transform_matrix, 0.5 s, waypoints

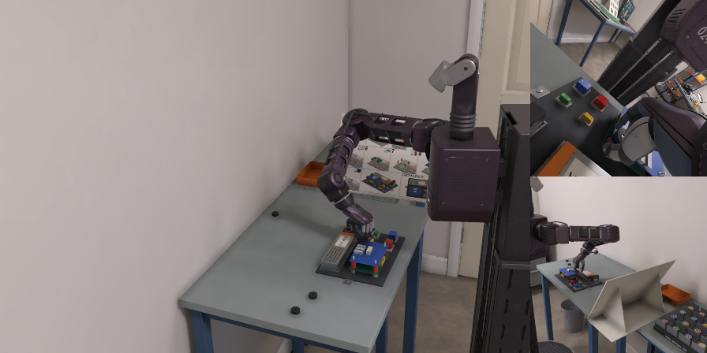R 304 -98 65, 0 0 -100, -96 27 0, 15, tips 15 21 104, 13 60 105, 5 37 62, -8 34 55, -18 33 50. Base. Camera 287 1503 992, 17 -90 -41, -98 -17 -5
matrix: -0.270 -0.963 -0.002 0.304 -0.963 0.270 -0.002 -0.098 0.002 0.001 -1.000 0.065; gripper: 0.015; thumb: 0.015 0.021 0.104; index: 0.013 0.060 0.105; middle: 0.005 0.037 0.062; ring: -0.008 0.034 0.055; little: -0.018 0.033 0.050
base: 0.000 0.000 0.000

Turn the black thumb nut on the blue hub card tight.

matrix: -0.269 -0.963 0.001 0.313 -0.963 0.269 -0.002 -0.068 0.002 -0.002 -1.000 0.065; gripper: 0.017; thumb: 0.013 0.019 0.104; index: 0.012 0.057 0.105; middle: 0.005 0.036 0.062
